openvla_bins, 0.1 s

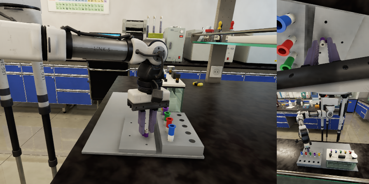R 24 110 510, -5 95 30, -93 7 -37, 20. Base. Camera 302, 4 -95 -30

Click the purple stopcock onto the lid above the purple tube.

128 128 128 128 128 128 0 128 128 128
